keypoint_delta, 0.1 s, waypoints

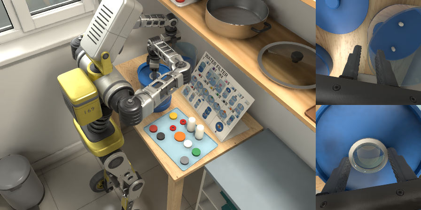R -15 1166 1240, 0 100 0, -11 0 -99, 63. L 74 1204 1494, 0 100 0, 89 0 46, 25. Base. Camera 2134, 0 75 66, 100 0 0

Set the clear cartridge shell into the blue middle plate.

R500500500500500495501500504 L500500499500500499499500500 B500500500
